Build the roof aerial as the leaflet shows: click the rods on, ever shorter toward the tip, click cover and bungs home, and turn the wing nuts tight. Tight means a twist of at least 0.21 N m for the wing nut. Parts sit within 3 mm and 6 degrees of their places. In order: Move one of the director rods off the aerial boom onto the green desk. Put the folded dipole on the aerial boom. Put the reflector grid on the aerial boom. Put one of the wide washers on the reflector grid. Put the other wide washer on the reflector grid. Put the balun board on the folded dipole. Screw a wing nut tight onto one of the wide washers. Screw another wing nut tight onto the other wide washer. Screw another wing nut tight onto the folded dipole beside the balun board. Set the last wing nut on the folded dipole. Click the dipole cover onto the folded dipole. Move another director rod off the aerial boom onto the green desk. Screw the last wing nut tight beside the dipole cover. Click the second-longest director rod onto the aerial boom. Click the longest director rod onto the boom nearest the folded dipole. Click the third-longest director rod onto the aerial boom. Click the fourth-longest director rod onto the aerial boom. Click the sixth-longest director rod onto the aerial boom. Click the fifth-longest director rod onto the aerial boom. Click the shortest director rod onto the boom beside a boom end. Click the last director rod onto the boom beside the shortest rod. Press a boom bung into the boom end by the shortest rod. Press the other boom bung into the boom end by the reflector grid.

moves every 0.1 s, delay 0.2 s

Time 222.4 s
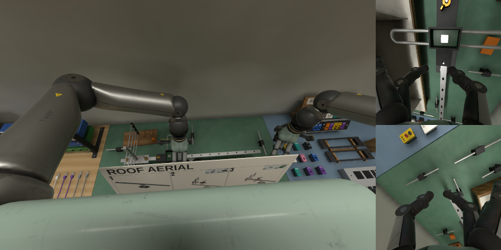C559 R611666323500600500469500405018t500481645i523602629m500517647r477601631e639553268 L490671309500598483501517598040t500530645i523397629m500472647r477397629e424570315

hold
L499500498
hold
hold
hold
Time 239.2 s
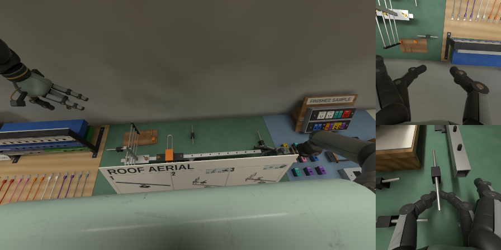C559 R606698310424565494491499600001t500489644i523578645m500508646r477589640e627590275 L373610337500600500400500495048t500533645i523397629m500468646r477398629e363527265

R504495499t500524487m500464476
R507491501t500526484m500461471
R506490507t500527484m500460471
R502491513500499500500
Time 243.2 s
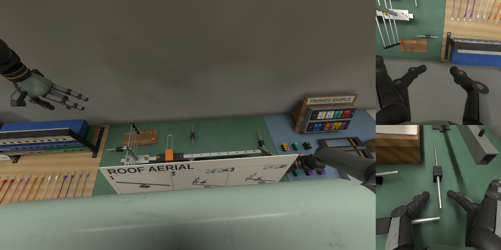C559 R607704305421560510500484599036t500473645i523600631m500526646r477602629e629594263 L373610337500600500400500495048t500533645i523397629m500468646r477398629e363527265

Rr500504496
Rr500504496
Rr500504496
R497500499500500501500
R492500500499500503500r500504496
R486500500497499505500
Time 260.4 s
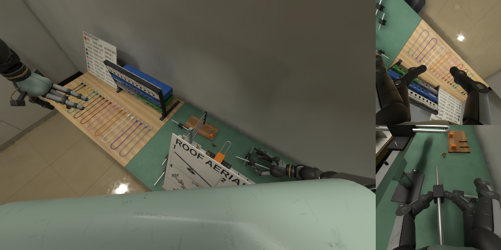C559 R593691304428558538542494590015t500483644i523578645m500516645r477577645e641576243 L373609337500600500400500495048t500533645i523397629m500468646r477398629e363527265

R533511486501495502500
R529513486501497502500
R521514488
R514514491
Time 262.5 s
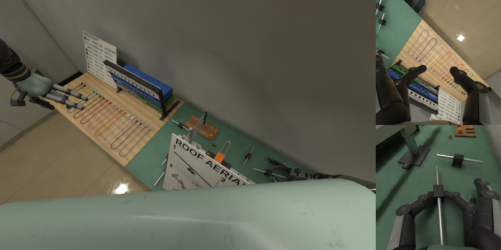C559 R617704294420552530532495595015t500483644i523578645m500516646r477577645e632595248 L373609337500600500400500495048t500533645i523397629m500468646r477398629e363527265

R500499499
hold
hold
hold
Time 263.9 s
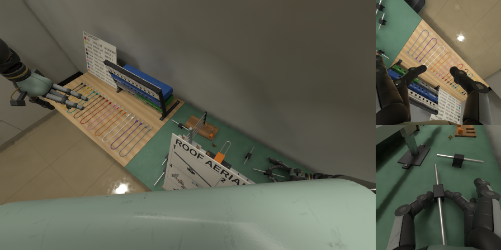C559 R617704294420552530532495595020t500481644i523578645m500519646r477577645e632595248 L373609337500600500400500495048t500533645i523397629m500468646r477398629e363527265

Rt500491500i500514492m500507500r500514493
Rt500493501i500517489r500514492
Ri500516489r500513491
Ri500511492r500512491
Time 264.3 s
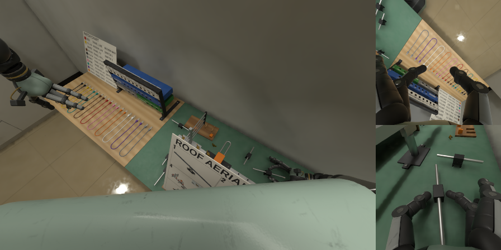C559 R617704294420552530532495595032t500475644i523587641m500524646r477586641e632595248 L373609337500600500400500495048t500533645i523397629m500468646r477398629e363527265

Ri500507495r500511492
Ri500505496
hold
Rr500501499
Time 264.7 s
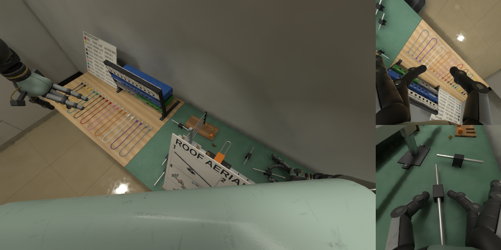C559 R617704294420552530532495595036t500472645i523600631m500526646r477600631e632595248 L373609337500600500400500495048t500533645i523397629m500468646r477398629e363527265

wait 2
R500498499
R500492499
R498485501
R491481506500500499500
R483479511499499498500
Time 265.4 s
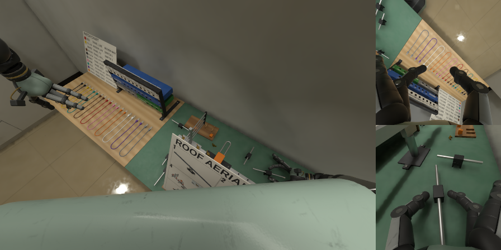C559 R617703294420552529532495595036t500472645i523602629m500526646r477602629e633593248 L373609337500600500400500495048t500533645i523397629m500468646r477398629e363527265

R474477517498498495500
R468477522497498492500
R463478525496496488500
R461478527495495485500
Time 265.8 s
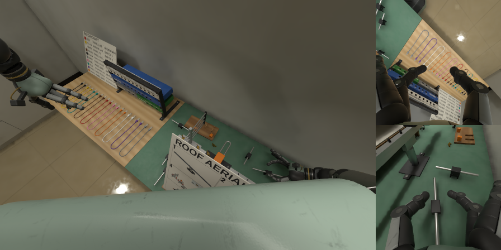C559 R610695299422556527530495595036t500472645i523602629m500526646r477602629e638582246 L373609337500600500400500495048t500533645i523397629m500468646r477398629e363527265

R461477526495495484500
R461478525495494483500
R461478526495494483500
R461478526495494483500
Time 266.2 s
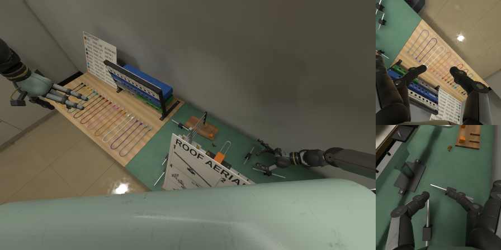C559 R594686310433572519523496597036t500472645i523602629m500526646r477602629e642570250 L373609337500600500400500495048t500533645i523397629m500468646r477398629e363527265

R461479526496494482500
R460479526497494482500
R461479525497494482500
R461480525497494482500
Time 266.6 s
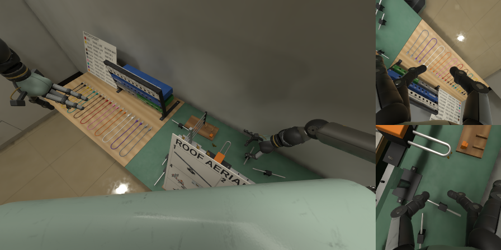C559 R578677321453588508514498599036t500472645i523602629m500526646r477602629e639575258 L373609337500600500400500495048t500533645i523397629m500468646r477398629e363527265

R460480525497494482500e459524563
R460480524498494483500e456505570
R464481523499495485500e458484569
R469484519499496487500e462471561
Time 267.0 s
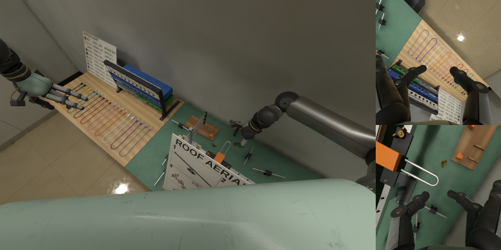C559 R562669332477597502505499600036t500472645i523602629m500526646r477602629e627587278 L373609337500600500400500495048t500533645i523397629m500468646r477398629e363527265

R473485518499497490500e463467552
R475485518500498493500e464471541
R477485516500499495500e469475531
R482489511e477481521
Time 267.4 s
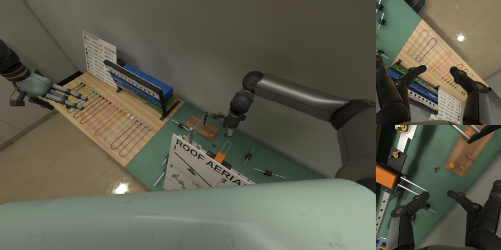C559 R548661341496600500499500600036t500472645i523602629m500526646r477602629e611577303 L373609336500600500400500495048t500533645i523397629m500468646r477398629e363527264

R489494507e485487513
hold
hold
hold
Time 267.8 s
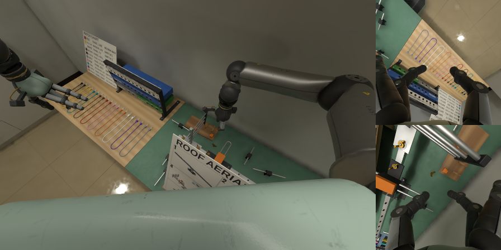C559 R540657347501600500498500600036t500472645i523602629m500526646r477602629e601569313 L373609336500600500400500495048t500533645i523397629m500468646r477398629e363527264

hold
R500499499
hold
Rt500508502i500491508m500497502r500490508
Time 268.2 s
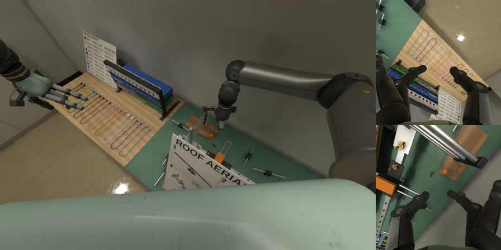C559 R540657347500600500498500600036t500472645i523602629m500526646r477602629e600568313 L373609336500600500400500495048t500533645i523397629m500468646r477398629e363527264

Rt500528502i500463522m500495506r500466521
Rt500549495i500434527m500492509r500435527
Rt500558485i500425520m500483506r500425520
Rt500547482i500446507m500487503r500435508
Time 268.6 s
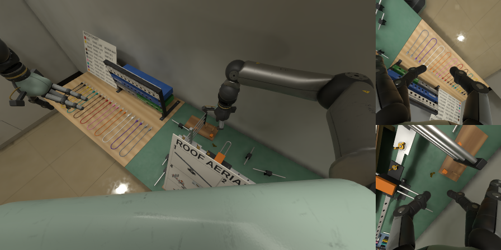C559 R540657347500600500498500600029t500478647i523593637m500525649r477593637e601568313 L373609336500600500400500495048t500533645i523397629m500468646r477398629e363527264

Rt500530485i500469499m500491501
Rt500520488i500487498m500487499
Rt500511492i500493497m500484497r500490497
Rt500501496i500495488m500475486r500492487
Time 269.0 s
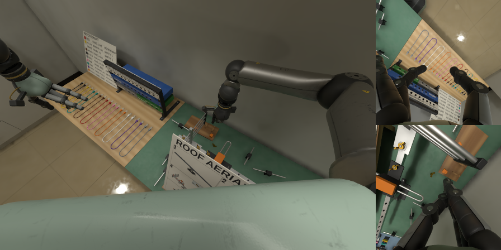C559 R540657347500600500498500600000t500520643i523515657m500530657r477517657e601568313 L373609336500600500400500495048t500533645i523397629m500468646r477398629e363527264

Rt500485502i500499468m500476468r500494469
Rt500479502i500503457m500480458r500504460
Rt500482501i500509468m500486460r500509469
Rt500485503i500509484m500484467r500509484
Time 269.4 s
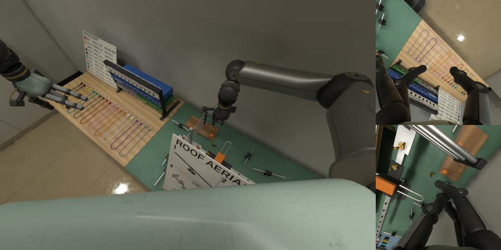C559 R540657347500600500498500600000t500518642i523500644m500527651r477501643e601568313 L373609336500600500400500495048t500533645i523397629m500468646r477398629e363527264

Rt500491500m500499486r500505495
Rt500495500i500504497m500501495r500503497
Rt500497500i500502497r500502496
R503502498t500501500
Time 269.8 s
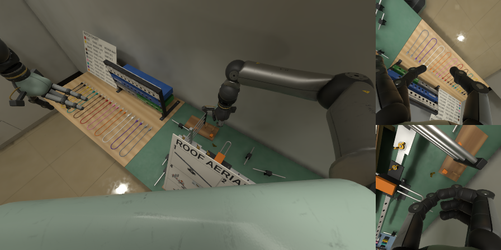C559 R540657347500600500498500600000t500502644i523509611m500512611r477509612e601568313 L373609336500600500400500495048t500533645i523397629m500468646r477398629e363527264

R505506497t500500501m500499499e502498499
R508514495500502500500e504501497
R511522493500504500500
R514533490500506500500t500500501
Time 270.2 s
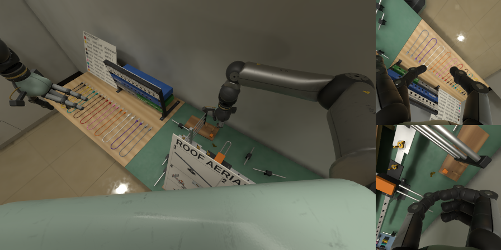C559 R541658346500600500498500600000t500500644i523511609m500513609r477511608e601568313 L373609336500600500400500495048t500533645i523397629m500468646r477398629e363527264

R515541488501508501500m500499500
R510547487501509501500
R503549488501510500500t500501500
R494544489501509500500e488523498
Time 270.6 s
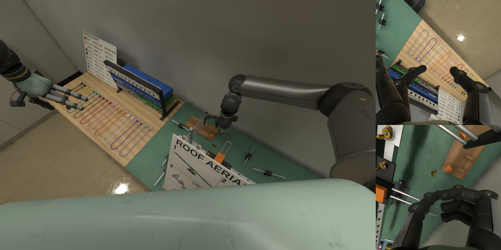C559 R546672343500600500506500600000t500499645i523511608m500512608r477511608e604574309 L373610336500600500400500495048t500533645i523397629m500468646r477398629e363527264

R489537490500507500500
R489526494
R493519495
R498509498501501501500
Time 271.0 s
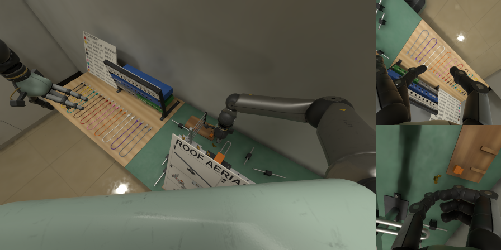C559 R544691339500600500519500598000t500500645i523511608m500511608r477511608e600584308 L373609336500600500400500495048t500533645i523397629m500468646r477398629e363527264

R500502498
R501499499
hold
hold
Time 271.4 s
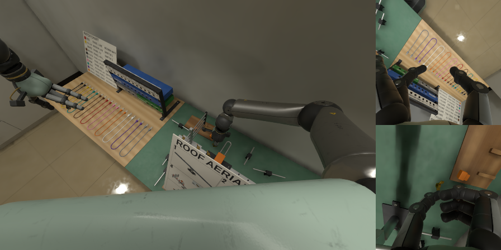C559 R542696338500600500521500598000t500500645i523511608m500511608r477511608e598588307 L373610336500600500400500495048t500533645i523397629m500468646r477398629e363527264

hold
hold
R502499500
hold
hold
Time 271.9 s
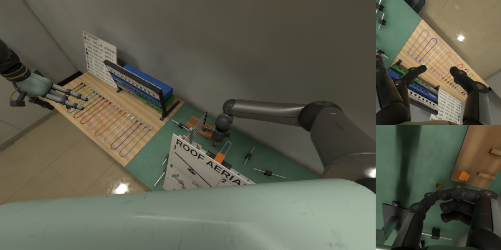C559 R542696338499600500521500598000t500500645i523511608m500511608r477511608e598588307 L373610336500600500400500495048t500533645i523397629m500468646r477398629e363527264

hold
R501505498500500499500
R501510498
R501513498501501499500
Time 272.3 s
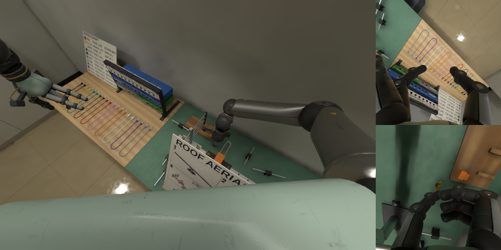C559 R542696338499600500521500598000t500500645i523511608m500511608r477511608e598588307 L373609336500600500400500495048t500533645i523397629m500468646r477398629e363527264

R501512499
R501509499
R501506499
R501504499
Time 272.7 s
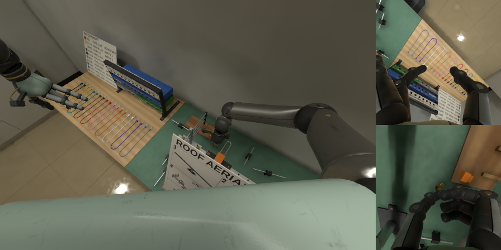C559 R542701338501600500522499598000t500500645i523511608m500511608r477511608e596590307 L373610336500600500400500495048t500533645i523397629m500468646r477398629e363527264

R501503499
hold
hold
hold
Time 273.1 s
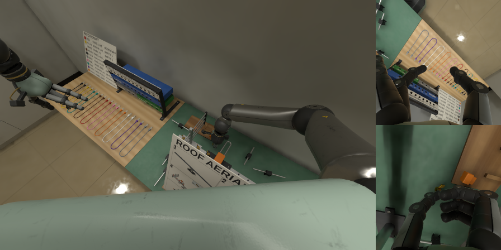C559 R542704338501600501522499598000t500500645i523511608m500511608r477511608e595591306 L373609336500600500400500495048t500533645i523397629m500468646r477398629e363527264

R499500498
R498500496
R498500495
R498500496t500499501
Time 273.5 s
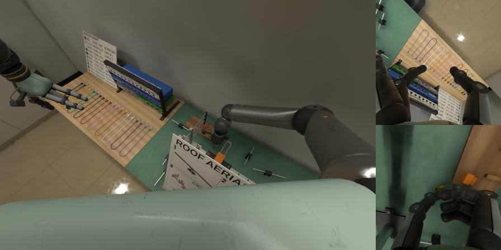C559 R542704338501600501522499598000t500500645i523511608m500511608r477511608e595592306 L373609336500600500400500495048t500533645i523397629m500468646r477398629e363527264

R498500496
R498500496
R498500496
R498500495
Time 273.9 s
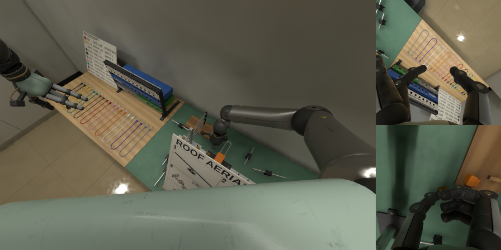C559 R541704337501600501522499598000t500501645i523511608m500511608r477511608e595592306 L373610336500600500400500495048t500533645i523397629m500468646r477398629e363527264

R498501495
R499501496t500498501
R499501498
R499500498e496498503
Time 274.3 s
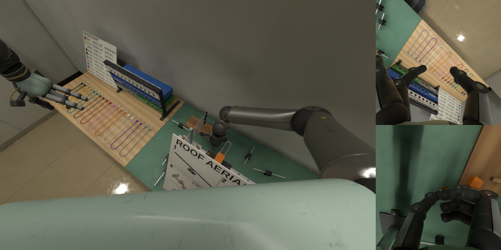C559 R540704335501600501522499598000t500501645i523511608m500511608r477511608e595593306 L373610336500600500400500495048t500533645i523397629m500468646r477398629e363527264

R499500497
R498500497t500501500
R499502497
R499502497
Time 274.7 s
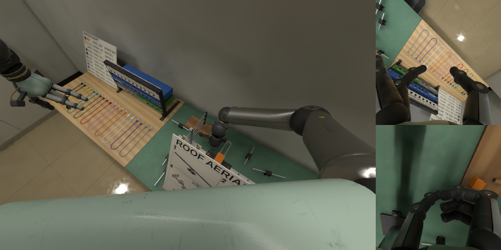C559 R539705334501600501522499598000t500500645i523511608m500511608r477511608e594592306 L373610336500600500400500495048t500533645i523397629m500468646r477398629e363527264

R499501497
R499499497
R499496497
R498494496
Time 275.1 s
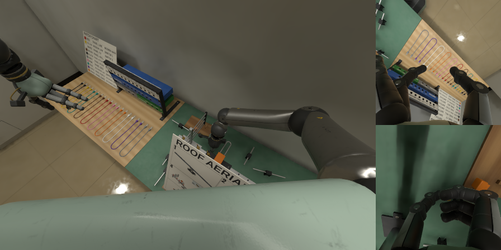C559 R538706333501600501522499598000t500500645i523511608m500511608r477511608e593593306 L373610336500600500400500495048t500533645i523397629m500468646r477398629e363527264

R498489497
R499484497
R501480498
R501479499
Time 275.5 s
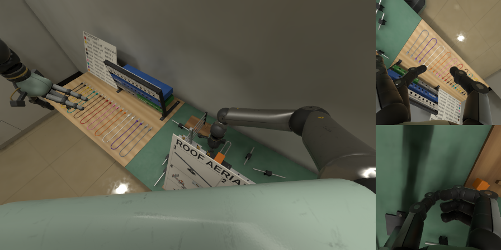C559 R537703332501600501522499598000t500501645i523511608m500511608r477511608e594593306 L373610336500600500400500495048t500533645i523397629m500468646r477398629e363527264

R501486500
R501495499
hold
hold
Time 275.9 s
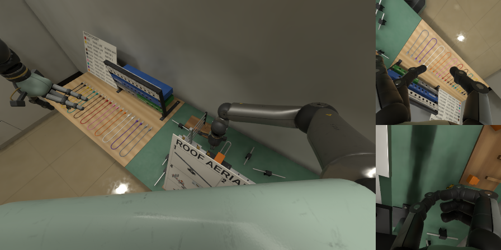C559 R536695332501600501522499598000t500501645i523511608m500511608r477511608e596589307 L373610336500600500400500495048t500533645i523397629m500468646r477398629e363527264

R501493499
R501485499
R501478500499496500500
R502476501499489500500e503485507
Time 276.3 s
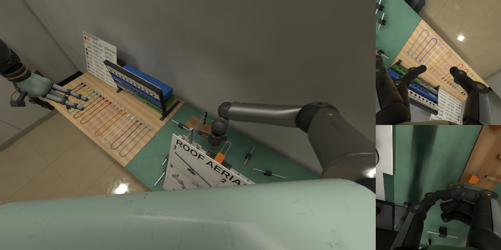C559 R537693332501600501522499598000t500501645i523511608m500511608r477511608e597589307 L373610336500600500400500495048t500533645i523397629m500468646r477398629e363527264

R502482501500478500500e502485507
R502491500500468500500e500488506
R502496500499463500500
R502497500499462500500
